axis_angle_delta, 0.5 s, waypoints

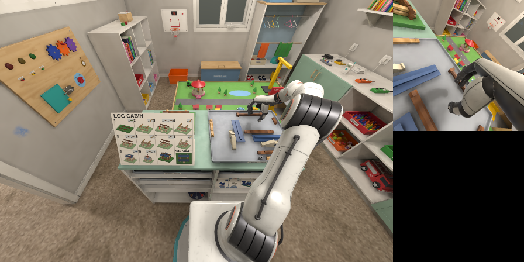R 715 -254 81, -1 1 -100, 89 46 0, 64, tips 22 24 177, 34 108 178, 9 109 178, -14 57 94, -30 55 85. Base. Head 0 48. Camera 21 155 692, 67 0 -74, 0 -100 0

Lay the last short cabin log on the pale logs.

position: 1.4 -17.2 -1.1; rotation: -0.04 -0.01 -1.00 28.7; gripper: 6.3; thumb: 0.0 0.0 0.0; index: 0.0 -0.1 0.0; little: 0.0 0.0 0.0
base: 0.0 0.0 0.0
head: -0.1 0.0
